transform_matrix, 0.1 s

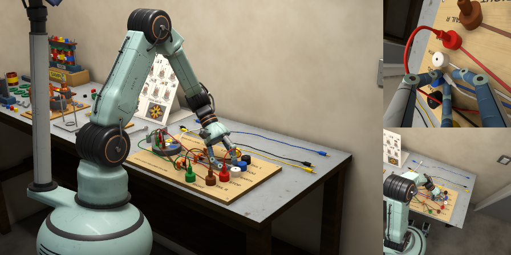R 329 -211 34, -21 -65 -73, 24 69 -68, 24, tips 0 -20 146, 17 10 146, -17 9 147. Base. Camera -943 -977 782, 75 54 -38, 57 -82 -5
matrix: -0.948 0.236 -0.215 0.329 0.319 0.694 -0.646 -0.211 -0.004 -0.680 -0.733 0.034; gripper: 0.024; thumb: 0.000 -0.020 0.146; index: 0.017 0.010 0.146; middle: -0.017 0.009 0.147
base: 0.000 0.000 0.000

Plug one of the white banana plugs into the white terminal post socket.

matrix: -0.948 0.236 -0.215 0.329 0.320 0.694 -0.645 -0.211 -0.003 -0.680 -0.733 0.033; gripper: 0.020; thumb: 0.000 -0.015 0.146; index: 0.014 0.008 0.146; middle: -0.013 0.007 0.147
